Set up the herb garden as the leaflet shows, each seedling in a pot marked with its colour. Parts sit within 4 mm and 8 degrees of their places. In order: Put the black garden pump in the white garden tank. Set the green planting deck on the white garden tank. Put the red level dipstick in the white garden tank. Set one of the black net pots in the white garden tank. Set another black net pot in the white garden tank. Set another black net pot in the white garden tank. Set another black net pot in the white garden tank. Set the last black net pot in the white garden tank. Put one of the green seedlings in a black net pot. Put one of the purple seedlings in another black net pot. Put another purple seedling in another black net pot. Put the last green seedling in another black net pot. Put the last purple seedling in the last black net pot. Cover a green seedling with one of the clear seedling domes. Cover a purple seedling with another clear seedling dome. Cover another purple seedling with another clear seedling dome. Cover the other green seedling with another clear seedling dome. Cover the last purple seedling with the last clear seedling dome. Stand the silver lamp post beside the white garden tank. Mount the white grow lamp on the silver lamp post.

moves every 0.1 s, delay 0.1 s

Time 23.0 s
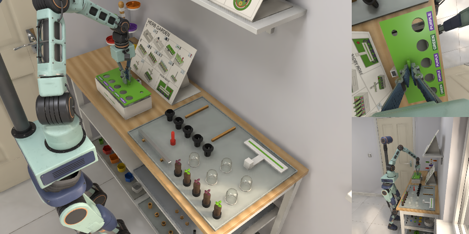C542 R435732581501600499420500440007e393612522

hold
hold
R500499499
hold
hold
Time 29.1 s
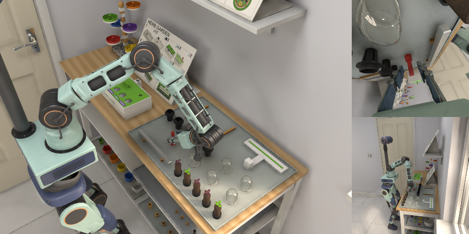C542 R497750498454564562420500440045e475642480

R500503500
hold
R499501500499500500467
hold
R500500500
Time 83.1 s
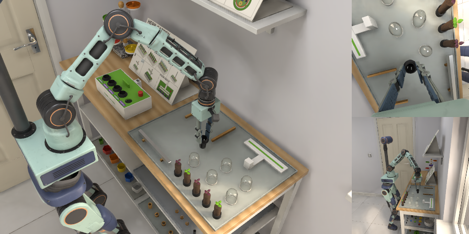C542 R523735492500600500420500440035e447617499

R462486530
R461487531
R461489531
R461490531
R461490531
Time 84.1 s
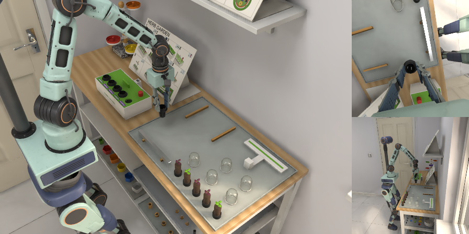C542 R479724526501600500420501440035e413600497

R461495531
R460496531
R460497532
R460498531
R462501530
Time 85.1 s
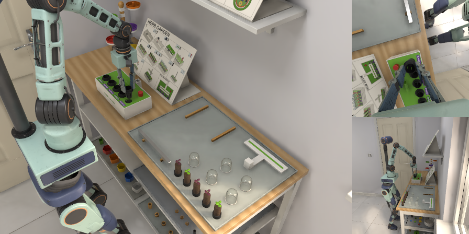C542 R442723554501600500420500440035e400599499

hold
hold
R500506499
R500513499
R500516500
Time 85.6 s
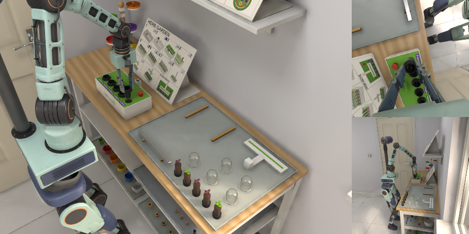C542 R442725554500600500420500440035e401600500

R500515500
R500518499
R500521499
R500519501
R500515501
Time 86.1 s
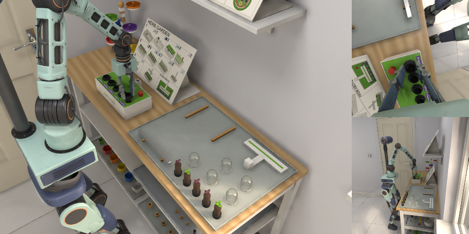C542 R442736554500600500420500440035e402603507

R500510499
R500506499500500499511e498502506
R500503500e497501504
R500501500500500500500e499501502
hold
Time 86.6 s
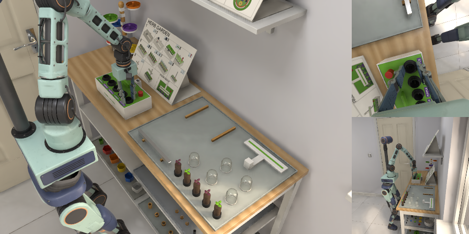C542 R442739554501600500420501440046e402604510

R500500500
hold
hold
R500489500
R502478497
R510476483
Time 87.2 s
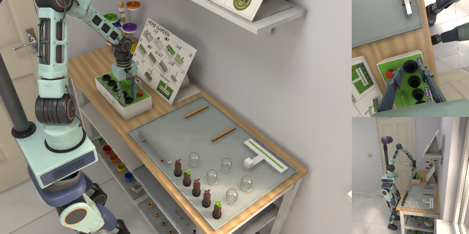C542 R442736554500600500420500440046e401602506

R519480469
R525486461
R526491457
R527494457
R527495458
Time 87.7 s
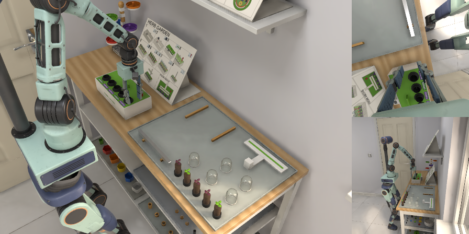C542 R454727535500600501420501440046e405597492

R527496457
R527497457500500500500
R527498456
R527499457
R528499457
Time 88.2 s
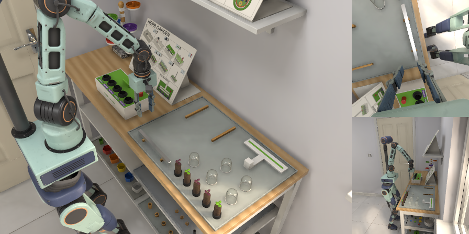C542 R469726511500600501420501440046e410596485

R528500457
R528501457
R528501457
R527501457
R527502456
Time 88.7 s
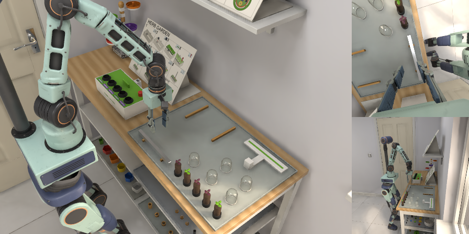C542 R486726485500600501420500440046e420598485

R528503457e526510505
R527504458
R527504457
R527505456
R526507459
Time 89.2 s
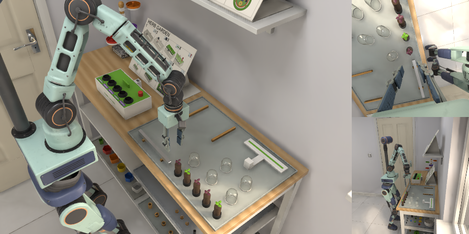C542 R500727464500600501420500440046e436605485

R523507463
R518506472
R512505481
R506503491
hold
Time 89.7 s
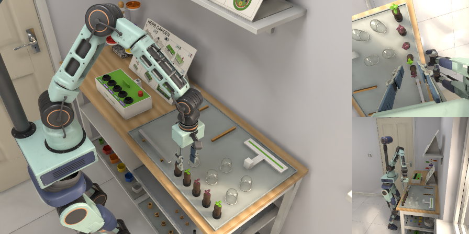C542 R510731448500600501420500440046e447610481

hold
hold
R500508500
R500517500500499500500
R500523500
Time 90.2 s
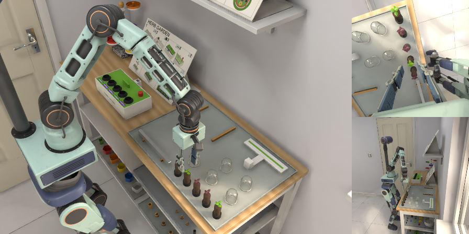C542 R510733448500600500420500440046e449612481

R500524500
R500519500
R500514500
R500509500
R499506500
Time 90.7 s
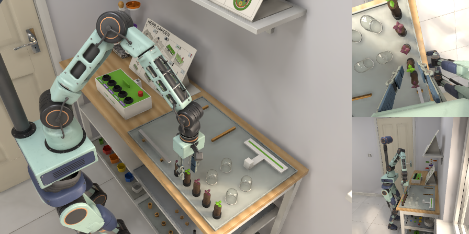C542 R510744448500600501420500440046e454616481

hold
R500501500
hold
R500500500499500500478
R500499500
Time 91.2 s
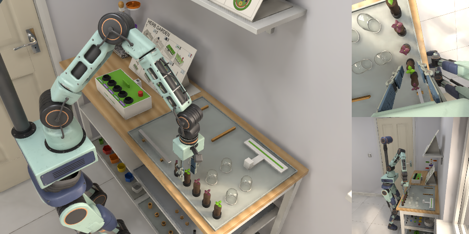C542 R510745448500600500420500440039e454616481

R500499500500500500500
hold
hold
hold
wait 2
R500488500
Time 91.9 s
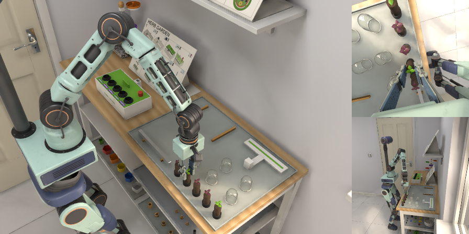C542 R510745448500600500420500440025e454616481

R499474501
R497461505
R493454511
R487455521
R481460529
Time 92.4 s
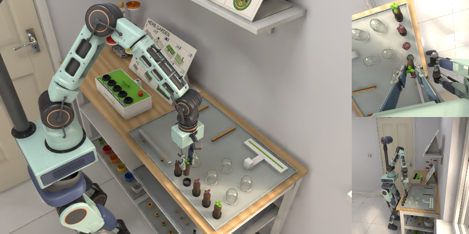C542 R508726451501600500420500440025e439606482

R477467535
R474474540
R472480542
R471484544
R470488545
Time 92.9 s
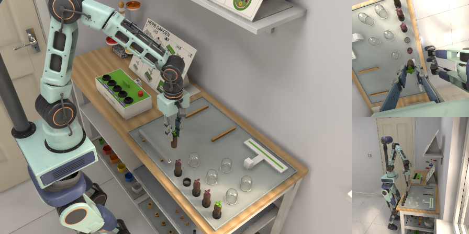C542 R494711472501600500420501440025e416596478

R470491545
R471493545
R470494546
R469496546
R470498545
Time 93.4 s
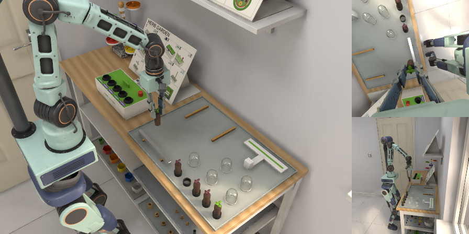C542 R475706499501600499420501440025e404593470

R470500545
R470500546
R470501546
R471502546
R471503545501500501500
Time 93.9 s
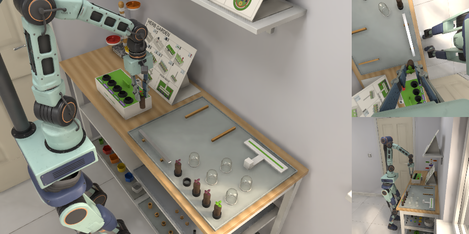C542 R458707524501600499420500440025e403593472

R470503546
R470504545
R471505545
R471506546
R471506545e495506530
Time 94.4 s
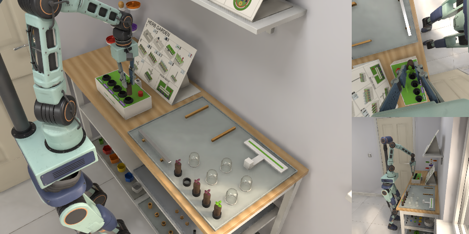C542 R443709547500600500420500440025e403595485

R471507545
R470507546
R471508545
R470508545
R470509545
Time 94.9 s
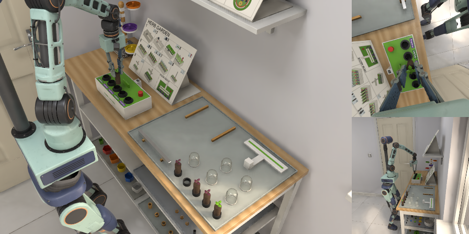C542 R425713574500600500420500440025e399601503

R471510544
R472510543
R474510540
R480508531
R486506521
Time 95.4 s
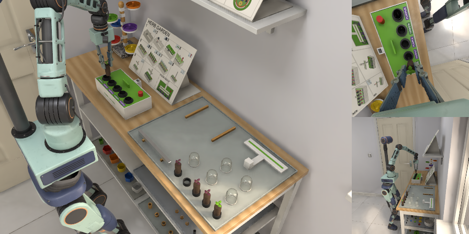C542 R410718596500600500420500440025e394610519

R493503510
R499501503500500500500
hold
hold
hold
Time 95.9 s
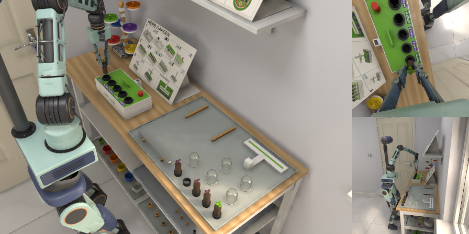C542 R408719599500600500420500440025e394612521

hold
R500506500
R499513501
R499516501
R500517500
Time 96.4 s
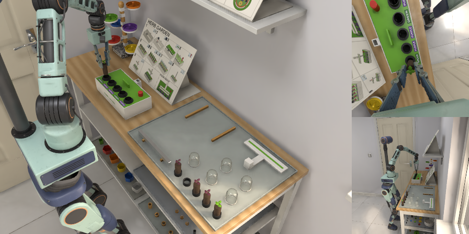C542 R408723599500600500420500440025e394613523

R500520500
R500523500
R500523500
R500518500
R500512500
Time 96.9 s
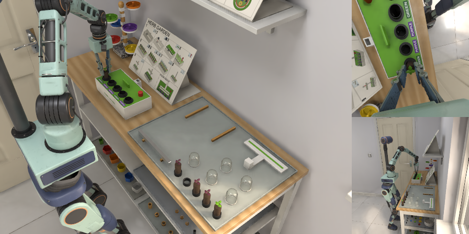C542 R408735599500600500420500440025e394617527

R500507500500500500515
hold
R500501500
hold
hold
